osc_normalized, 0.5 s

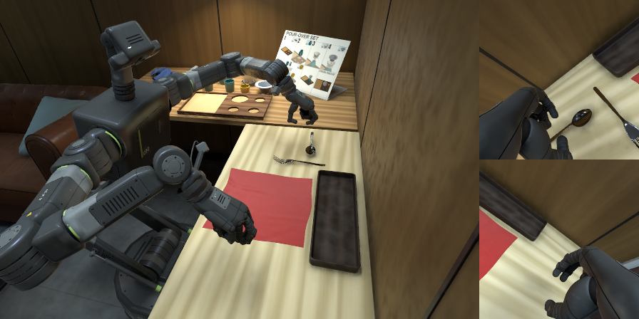R 499 -311 162, 0 0 -100, 100 0 0, 37, tips 15 20 124, 24 72 126, 6 72 125, -10 40 66, -21 39 59. L 576 291 116, -1 0 -100, -100 -3 1, 18, tips 17 -23 106, 17 -69 108, 6 -44 74, -10 -40 67, -21 -39 59. Base. Camera 678 -723 696, -27 76 -59, 95 29 -7

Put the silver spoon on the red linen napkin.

[0.121, -0.178, -0.224, 0.000, 0.000, 0.000, 0.39, 0.000, 0.023, -0.001, 0.000, -0.007, -0.001, 0.000, -0.003, -0.001, 0.003, -0.002, -0.004, -0.002, 0.000, 0.006, 0.234, 0.128, -0.411, 0.000, 0.001, 0.014, 0.70, 0.007, -0.029, -0.004, 0.008, 0.023, -0.011, 0.000, 0.000, -0.006, 0.000, 0.001, -0.012, -0.001, -0.005, -0.011, 0.000, 0.000, 0.000]
